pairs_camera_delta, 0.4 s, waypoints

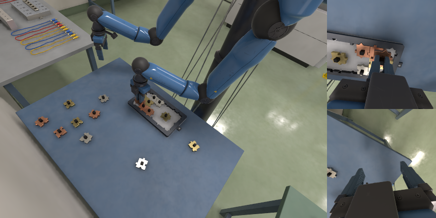R -363 -340 996, -12 57 81, 4 -82 58, 94. L -125 -56 886, -12 57 81, -73 -60 31, 13. Base. Camera 791, 12 -57 -81

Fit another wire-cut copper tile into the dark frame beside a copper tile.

R: position x=+0 y=+1 z=+1 rotation rx=+0.0 ry=-0.5 rz=-0.1 | L: position x=-18 y=-3 z=+38 rotation rx=+0.4 ry=-0.4 rz=-0.2 grip=-13 | base forward=+0 left=+0 turn_left=+0.0
